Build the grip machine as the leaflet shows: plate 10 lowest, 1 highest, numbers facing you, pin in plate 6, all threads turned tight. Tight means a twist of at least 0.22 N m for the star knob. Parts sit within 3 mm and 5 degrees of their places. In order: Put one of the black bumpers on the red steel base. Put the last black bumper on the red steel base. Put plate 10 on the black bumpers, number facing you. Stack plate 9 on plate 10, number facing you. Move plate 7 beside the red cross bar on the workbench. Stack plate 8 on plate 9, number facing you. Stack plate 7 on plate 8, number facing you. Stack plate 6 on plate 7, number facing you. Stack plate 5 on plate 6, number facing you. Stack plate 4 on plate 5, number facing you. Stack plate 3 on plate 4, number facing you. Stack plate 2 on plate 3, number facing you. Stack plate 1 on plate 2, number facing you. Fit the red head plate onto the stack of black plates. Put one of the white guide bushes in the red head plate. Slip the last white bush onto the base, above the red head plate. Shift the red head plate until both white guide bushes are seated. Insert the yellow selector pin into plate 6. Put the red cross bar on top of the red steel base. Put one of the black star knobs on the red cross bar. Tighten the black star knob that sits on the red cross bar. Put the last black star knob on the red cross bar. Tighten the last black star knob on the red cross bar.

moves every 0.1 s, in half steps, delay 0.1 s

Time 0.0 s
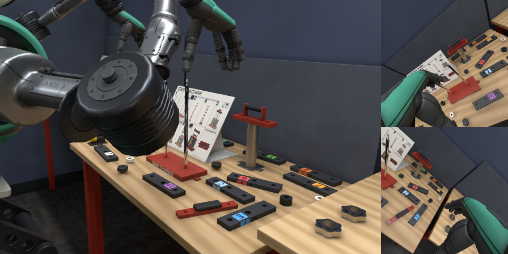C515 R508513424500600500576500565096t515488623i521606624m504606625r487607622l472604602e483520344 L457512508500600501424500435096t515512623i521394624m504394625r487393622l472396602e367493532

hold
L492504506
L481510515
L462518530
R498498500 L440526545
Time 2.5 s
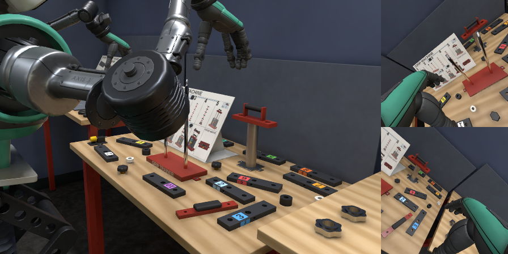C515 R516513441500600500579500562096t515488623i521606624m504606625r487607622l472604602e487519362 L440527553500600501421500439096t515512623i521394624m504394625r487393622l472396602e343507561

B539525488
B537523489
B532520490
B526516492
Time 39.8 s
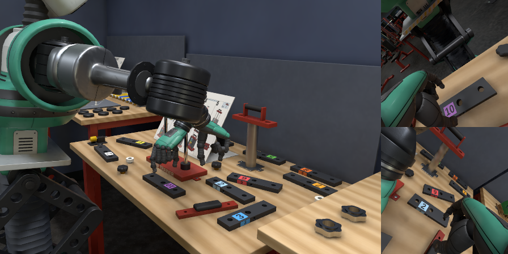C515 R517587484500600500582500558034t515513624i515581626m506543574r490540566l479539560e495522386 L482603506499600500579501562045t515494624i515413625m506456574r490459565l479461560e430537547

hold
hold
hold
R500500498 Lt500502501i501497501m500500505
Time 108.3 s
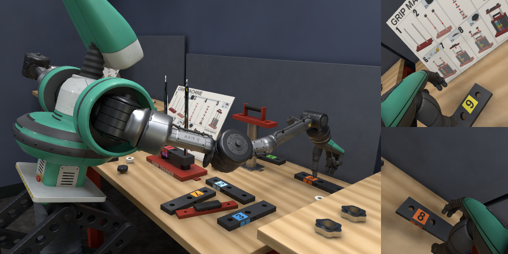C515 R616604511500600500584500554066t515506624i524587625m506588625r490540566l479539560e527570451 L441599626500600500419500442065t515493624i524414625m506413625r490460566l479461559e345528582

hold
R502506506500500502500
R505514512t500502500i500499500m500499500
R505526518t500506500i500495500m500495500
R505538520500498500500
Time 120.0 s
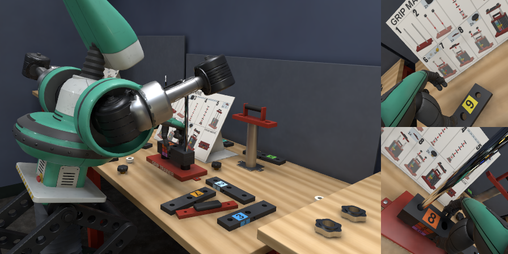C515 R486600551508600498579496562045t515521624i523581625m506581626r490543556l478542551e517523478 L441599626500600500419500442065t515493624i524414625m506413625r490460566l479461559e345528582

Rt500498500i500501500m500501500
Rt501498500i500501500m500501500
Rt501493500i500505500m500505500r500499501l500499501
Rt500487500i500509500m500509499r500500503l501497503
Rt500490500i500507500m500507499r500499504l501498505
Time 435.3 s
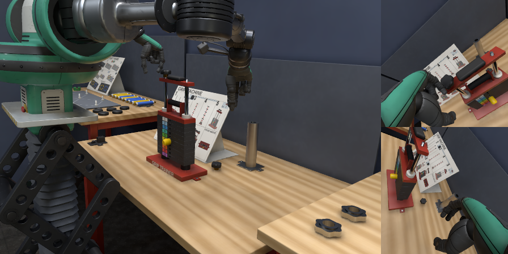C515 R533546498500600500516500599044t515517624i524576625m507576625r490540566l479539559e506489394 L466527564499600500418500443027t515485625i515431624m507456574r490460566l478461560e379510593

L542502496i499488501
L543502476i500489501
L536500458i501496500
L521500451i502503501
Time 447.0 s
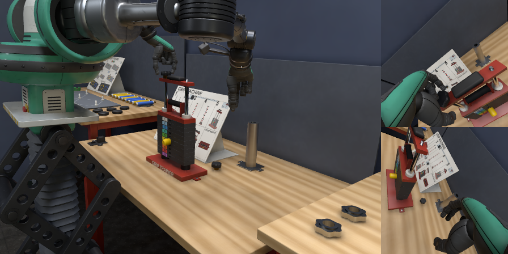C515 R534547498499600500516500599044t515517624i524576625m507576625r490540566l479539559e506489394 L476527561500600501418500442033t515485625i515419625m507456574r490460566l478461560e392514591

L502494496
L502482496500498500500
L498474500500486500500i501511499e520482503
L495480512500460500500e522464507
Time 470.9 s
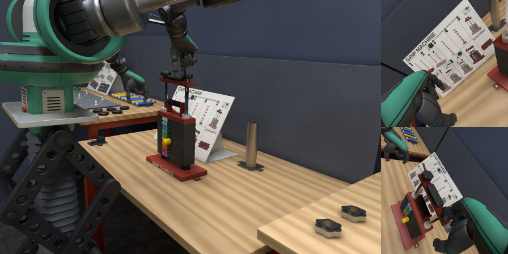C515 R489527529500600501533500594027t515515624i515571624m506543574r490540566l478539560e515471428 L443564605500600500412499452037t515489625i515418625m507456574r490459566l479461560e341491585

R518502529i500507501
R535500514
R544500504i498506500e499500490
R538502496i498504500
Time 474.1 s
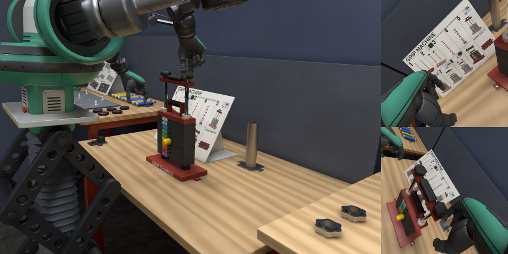C515 R497527524500600501534499594029t515515624i515575625m506543574r490540566l478539560e515473420 L443564605499600500412499452037t515489625i515418625m507456574r490459566l479461560e341491585

R480502503i501506501
R482500503i501508501
R484500505i501509501
R486502505i501510501
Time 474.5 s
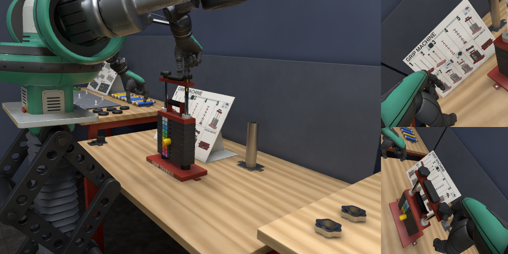C515 R494527524500600501534499594029t515515624i516574625m506543574r490540566l478539560e515473421 L443564605499600500412499452037t515489625i515418625m507456574r490459566l479461560e341491585

R486502507i500511500
R488502507i500512500
R488502509i499512500
R489502511
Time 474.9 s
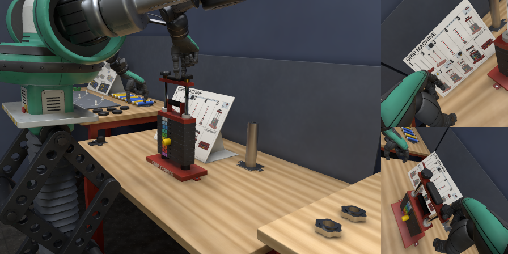C515 R492527525500600501533499594029t515515624i516575625m506543574r490540566l478539560e515473423 L443564605499600500412499452037t515489625i515418625m507456574r490459566l479461560e341491585

R489502511i499513500e499490514
R491502511
R493502512i500514500
R495502514
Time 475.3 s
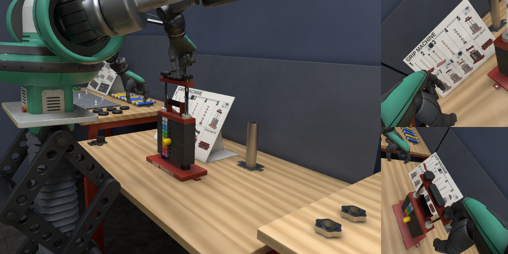C515 R489527526500600501533499594030t515515624i515577625m506543574r490540566l478539560e515471425 L443564605499600500412499452037t515489625i515418625m507456574r490459566l479461560e341491585

R497502516
R499502516i499513500
R501502514
R503502512i498508500
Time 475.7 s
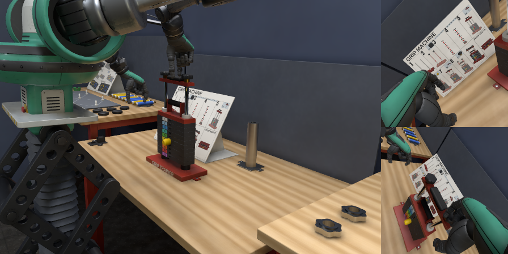C515 R488527529500600500533500594034t515515624i516585625m506543574r490540566l478539560e515471428 L443564605500600500412499452037t515489625i515418625m507456574r490459566l479461560e341491585

R505502510i498503500
R505500510i499499500
R505500510i499498500
R507500512i499497500
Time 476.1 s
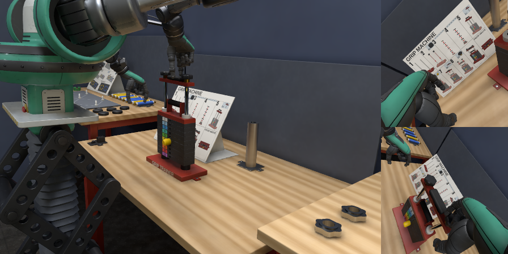C515 R488527532500600500533500594035t515515624i515586626m506543574r490540566l478539560e515471430 L443564605499600500412499452037t515489625i515418625m507456574r490459566l479461560e341491585

R509500512i499497500
R510500507i499497500
R510500505i499497500
R512500503
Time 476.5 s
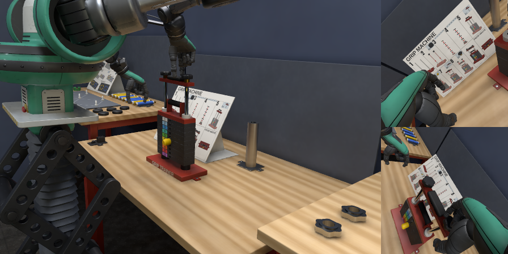C515 R490527534500600500533500595032t515515624i515581626m506543574r490540566l478539560e515471432 L443564605499600500412499452037t515489625i515418625m507456574r490459566l479461560e341491585

R514500503i499499500
R516502503
R518502501i498501500
R518502499
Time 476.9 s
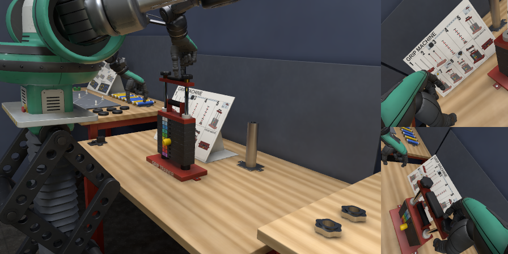C515 R491527535500600501532499595030t515515624i516577626m506543574r490540566l478539560e515471432 L443564605500600500412499452037t515489625i515418625m507456574r490459566l479461560e341491585

R522504497i497503500
R522504497
R520506495
R520506493
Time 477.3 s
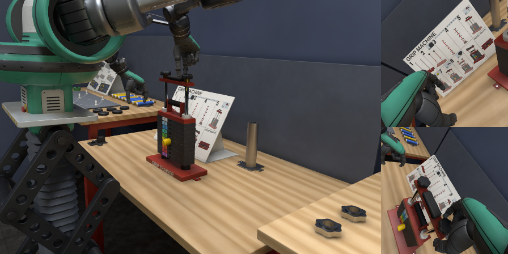C515 R494526535500600501532499595032t515515624i515580626m506543574r490540566l478539560e515472431 L443564605500600500412499452037t515489625i515418625m507456574r490459566l479461560e341491585

R518506491
R513504489i499497499
R511504489i500496499
R509504489i500494499
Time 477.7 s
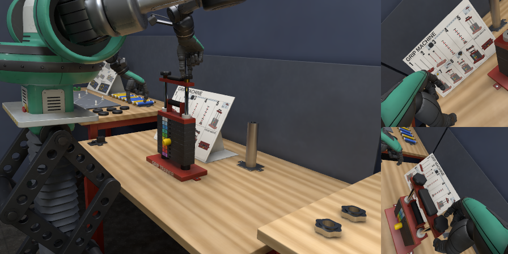C515 R497527534500600501533499594033t515515624i513583625m506543574r490540566l478539560e516473429 L443564605499600500412499452037t515489625i515418625m507456574r490459566l479461560e341491585

R509504489
R509502489i501493500
Ri501493500
Ri502493500
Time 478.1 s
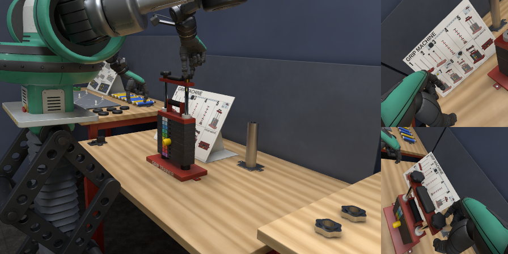C515 R499527533500600501533499594033t515515624i514581625m506543574r490540566l478539560e516473427 L443564605499600500412499452037t515489625i515418625m507456574r490459566l479461560e341491585

Ri501493500
Ri501492500
hold
R502502498i501492500
R504498502
R500486504i501492500e496486508
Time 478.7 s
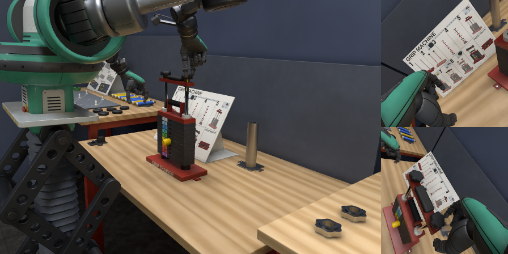C515 R500526533500600501533499594031t515515624i515579625m506543574r490540566l478539560e516473428 L443564605499600500412499452037t515489625i515418625m507456574r490459566l479461560e341491585

R492480506498500500500
R483488515498500500500i501497500
R477504521498500500500i500504500
R485520515i499506500
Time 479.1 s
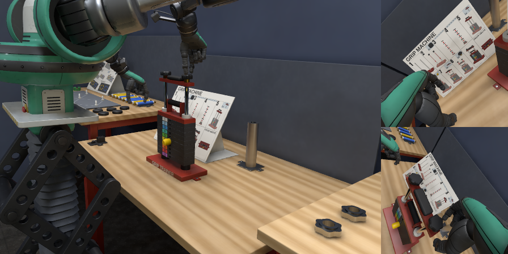C515 R497524535500600500533500594028t515515624i516572625m506543574r490540566l478539560e515470432 L443564605499600500412499452037t515489625i515418625m507456574r490459566l479461560e341491585

R496524504t500504500i499496500
R502518498t500505500i500495500
R500510498t500505500i500501500
Rt500504500
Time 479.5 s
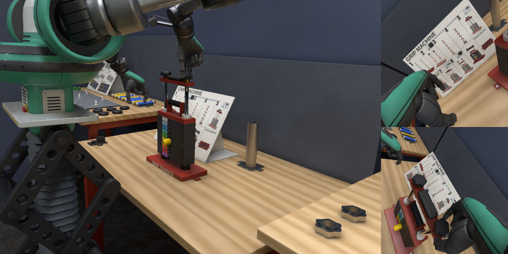C515 R497528537500600500533500594026t515519624i515575626m506543574r490540566l478539560e515472433 L443564605499600500412499452037t515489625i515418625m507456574r490459566l479461560e341491585

Rt500504500i500501500
R500500498t500504500
Rt500503500
Rt500503500
Rt500504499i501493499
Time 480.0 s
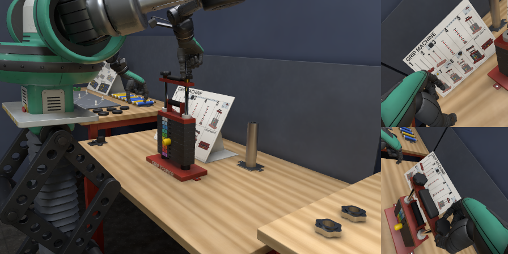C515 R496529537500600499533501594021t516524624i515576625m506543573r490540565l479539559e515472433 L443564605499600500412499452037t515489625i515418625m507456574r490459566l479461560e341491585

Rt500512497i501485497m500500497r500500497l501501498
Rt501518495i502479495
R500500500500502500500t501518495i502480496m500500497r500500497l501500497
R500498500500508500500t501519495i502480496m500500497r500500497l500500498
R500498500500516500500m500500497r500500497l500500498
R500498500500522500500m500500497r500500497l500500498
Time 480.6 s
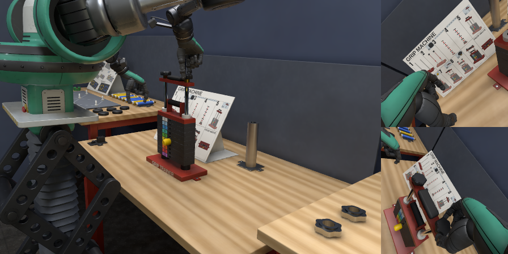C515 R496529537499600499538501592020t514525624i515575625m506544569r490540561l479540556e515472434 L443564605499600500412499452037t515489625i515418625m507456574r490459566l479461560e341491585

R502498500500526500500
R502498498500528500500t504519495m500500497r500501497l501501498e493484520
R502498498500530498500
R502498498500530498500t505519495m500500497l500501498
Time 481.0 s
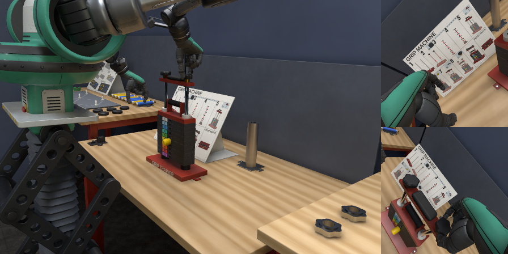C515 R496529537499600499555501583020t513525624i516575625m506544565r490541558l479541553e515469437 L443564605499600500412499452037t515489625i515418625m507456574r490459566l479461560e341491585

R502498498500530500500
R502498498500530500500m500501498r499501499l500501498
R502498498500528500500
R502498498500522500500
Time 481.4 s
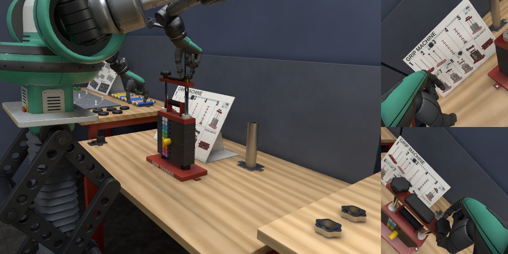C515 R496529537499600500571501571020t512525624i516575625m506544563r490541557l479542551e514468442 L443564605499600500412499452037t515489625i515418625m507456574r490459566l479461560e341491585

R502498498500516500500t508519495m500501500r500501499
R502498498500512498500
R504496496500512500500
R504496496498512500500
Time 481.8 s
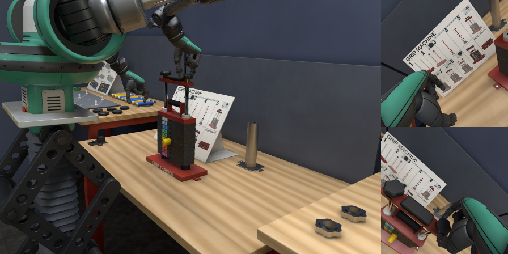C515 R496529537500600500577500564020t512525624i517575625m506545563r490542556l479542551e513467444 L443564605499600500412499452037t515489625i515418625m507456574r490459566l479461560e341491585

R502498498498512500500
R502498498500512500500t509519495r500501500
R500498498500498500500
hold
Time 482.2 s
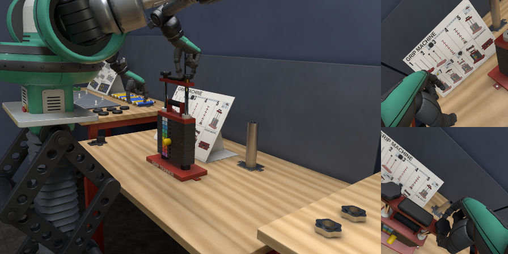C515 R496529537500600500579501561021t512525624i517575625m506545563r490543556l479542551e513467445 L443564605499600500412499452037t515489625i515418625m507456574r490459566l479461560e341491585

Rt510520495i500481496
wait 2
Rt506512497i500489498
Rt501502500i500498500
Rt500499500i500501500
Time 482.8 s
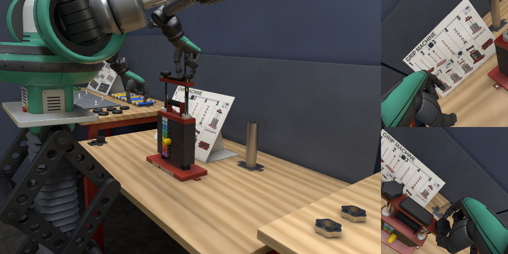C515 R496529537499600499578501563021t513524624i517576625m506545563r490543556l479542551e513468445 L443564605499600500412499452037t515489625i515418625m507456574r490459566l479461560e341491585

Rt500498500i500501500
R500500498t500498500i500502500
R500500498t500498500i500502500
Rt501490500i500507500m500499503r500499502l500499502
Ri499507500m500498507r500497504l500499503
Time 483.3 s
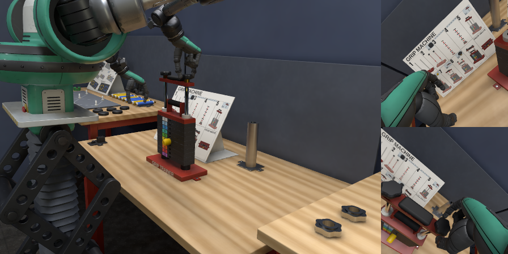C515 R496529537500600499578501562029t513519624i517580626m506545564r490543557l478541551e513467445 L443564605499600500412499452037t515489625i515418625m507456574r490459566l479461560e341491585

Ri499504500m500498507r500498506l501497504
Rt501497500i499499500m500500506r500499503l500499505
Rm500500504r500500502
Rm500500503r500500502l500500503
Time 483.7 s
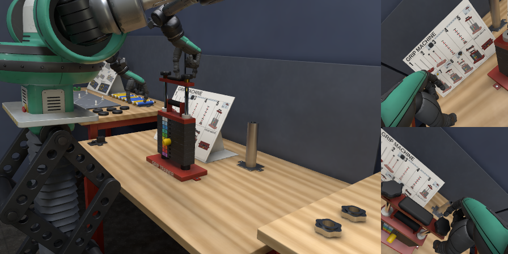C515 R496529537500600499578501562036t514512624i515583626m506543572r490540562l478540557e513467445 L443564605499600500412499452037t515489625i515418625m507456574r490459566l479461560e341491585

Rm500500502r500499503
Rr500500502
Rr500500502l501500501
hold
Rl500500501
Rr500500501
hold
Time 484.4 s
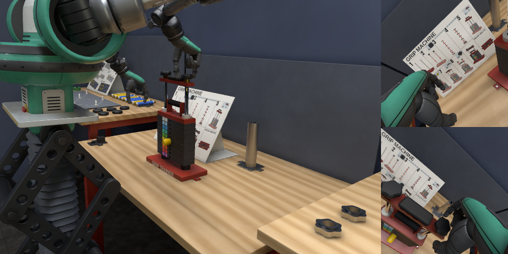C515 R496529537500600499578501562037t515512624i515583626m506543574r490540566l478539560e513467445 L443564605499600500412499452037t515489625i515418625m507456574r490459566l479461560e341491585

R500494500
R500482500
R504468496
R511452489
R525444475
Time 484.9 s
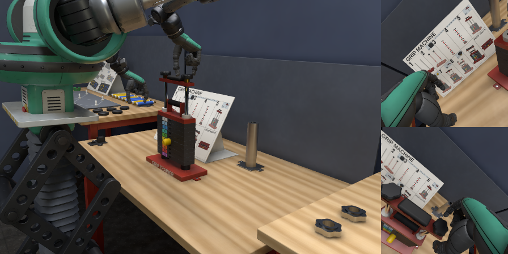C515 R497524537500600499578501562037t515512624i515583626m506543574r490540566l478539560e513466443 L443564605499600500412499452037t515489625i515418625m507456574r490459566l479461560e341491585

R545450451e502488432
R562460432e503498410
R576468420e500512396
R583474413e494520394
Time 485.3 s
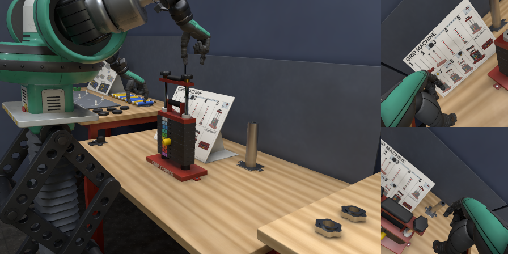C515 R507514526500600500578500562037t515512624i515583626m506543574r490540566l478539560e513465425 L443564605499600500412499452037t515489625i515418625m507456574r490459566l479461560e341491585

R583478411
R581476413
R578478416498500500500
R568480426
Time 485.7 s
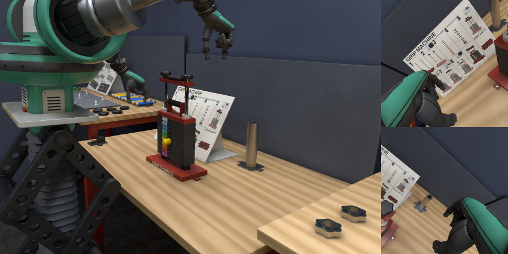C515 R524509508499600500578500563037t515512624i515583626m506543574r490540566l478539560e510472405 L443564605499600500412499452037t515489625i515418625m507456574r490459566l479461560e341491585

R551486447
R532492468
R515496487
R504498496
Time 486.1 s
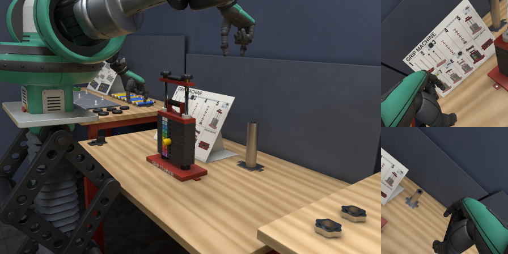C515 R533507498499600500578501563037t515512624i515583626m506543574r490540566l478539560e507475398 L443564605499600500412499452037t515489625i515418625m507456574r490459566l479461560e341491585

hold
hold
hold
hold
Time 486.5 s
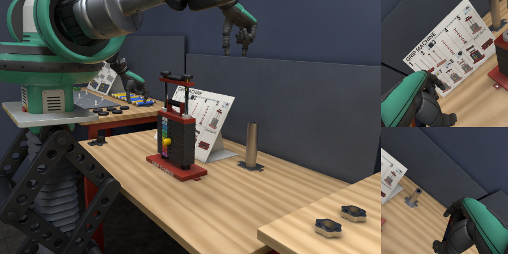C515 R533507497499600500578501563037t515512624i515583626m506543574r490540566l478539560e507475398 L443564605499600500412499452037t515489625i515418625m507456574r490459566l479461560e341491585

hold
hold
hold
hold
